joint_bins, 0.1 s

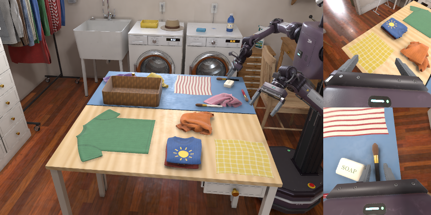R joints 7 85 -27 121 -50 -30 117, 447 -362 43, 46 -5 -88, -11 -99 0, 37. L joints -2 25 9 134 10 -96 26, 480 388 209, 58 40 -71, 57 -82 0, 110. Torso joints 704. Base. Camera 975 1482 870, -1 -86 -51, -100 1 0

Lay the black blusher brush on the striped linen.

127 126 126 126 131 126 125 85 128 128 128 128 128 128 128 255 128 128 128 128
